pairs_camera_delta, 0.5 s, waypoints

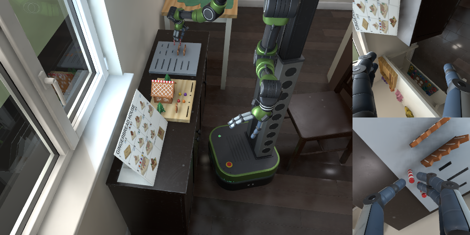R 24 -581 2196, -1 70 71, -63 55 -55, 21, tips 0 -19 145, 12 18 147, -12 18 147. L 302 57 1339, -61 66 44, 78 38 51, 126, tips 0 75 145, 12 -74 147, -12 -74 147. Base. Camera 2161, -5 -65 -76

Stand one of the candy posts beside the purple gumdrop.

R: position x=+0 y=+0 z=+0 grip=-17 thumb thumb_x=+0 thumb_y=+9 thumb_z=+0 index index_x=+0 index_y=-9 index_z=+0 middle middle_x=+0 middle_y=-9 middle_z=+0 | L: position x=+0 y=+0 z=+0 rotation rx=+0.1 ry=+0.0 rz=+0.0 thumb thumb_x=+0 thumb_y=+0 thumb_z=+0 | base forward=+0 left=+0 turn_left=+0.0
